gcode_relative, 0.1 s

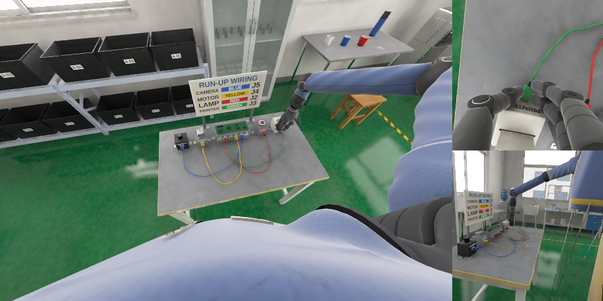R 772 -466 60, -1 4 -100, -34 94 4, 11, tips 0 -18 176, 15 15 178, -15 15 178. Camera 125 -15 879, 53 -4 -85, -9 -100 0

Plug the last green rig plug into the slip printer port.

G91 G1 X2.3 Y0.1 Z0.1 A0.0 B0.0 C0.0 S0.0
M100 (middle) 0.0 -1.6 -0.9
